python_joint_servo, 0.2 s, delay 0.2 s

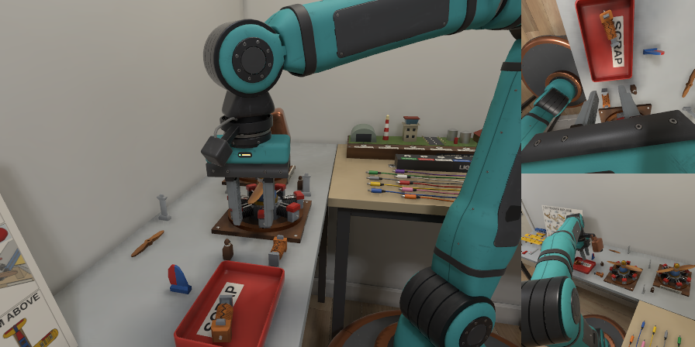R joints -86 -17 120 -4 80 118, 104 402 124, 7 -5 -100, 51 86 0, 36. Camera -307 548 341, 88 -34 -32, -37 -93 -3
arm.servo_j([-1.505, -0.301, 2.088, -0.074, 1.395, 2.059])
arm.gripper.move(0.036)

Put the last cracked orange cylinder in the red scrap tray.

arm.servo_j([-1.393, -0.365, 2.206, -0.156, 1.381, 2.076])
